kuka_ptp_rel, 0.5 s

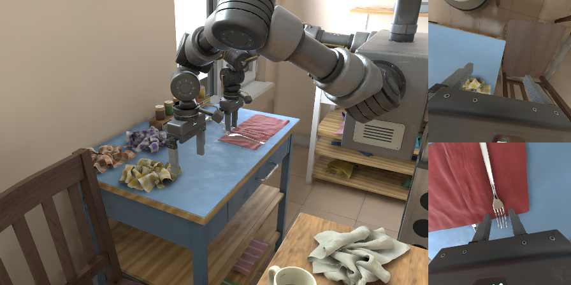R joints 97 3 -114 65 -71 16 -24, 610 -83 803, 0 0 -100, 4 100 0, 38. L joints -40 134 27 112 -57 22 144, 468 426 922, 0 0 -100, 0 100 0, 110. Torso joints 630. Base. Camera -41 1144 1385, 46 -78 -43, -86 -51 -1

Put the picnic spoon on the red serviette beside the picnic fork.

R: PTP_REL {A1 0.84, A2 -1.87, A3 -9.29, A4 -16.39, A5 1.80, A6 11.27, A7 -14.82}
L: PTP_REL {A1 0.04, A2 -0.12, A3 -0.06, A4 0.06, A5 0.01, A6 -0.07, A7 -0.06}
